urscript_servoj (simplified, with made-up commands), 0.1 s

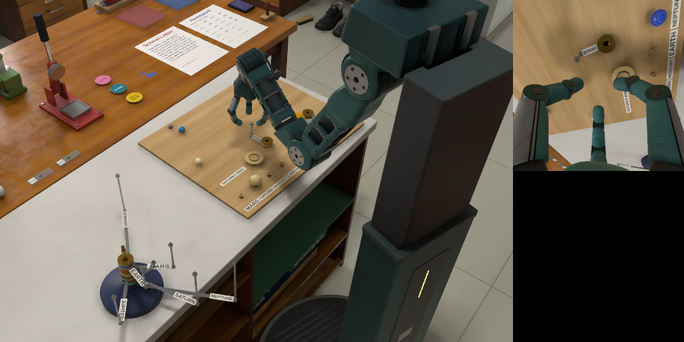R joints -6 20 109 -24 -95 -150, 514 2 126, 1 1 -100, -84 55 0, 48, tips 0 -33 152, 28 16 152, -28 16 152. Torso joints 675. Base. Camera -575 757 1167, 59 -42 -69, -57 -82 2
servoj([-0.1043, 0.3476, 1.8988, -0.4127, -1.6553, -2.6166])
rq_move(172)
set_thumb([0.000, -0.033, 0.152])
set_index([0.028, 0.016, 0.152])
set_middle([-0.028, 0.016, 0.152])
set_torso([0.675])
set_base([0.000, 0.000, 0.0000])

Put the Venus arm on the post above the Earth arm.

servoj([-0.0341, 0.3026, 1.8960, -0.4129, -1.6061, -2.6092])
rq_move(171)
set_thumb([0.000, -0.032, 0.152])
set_base([0.000, 0.000, -0.0001])
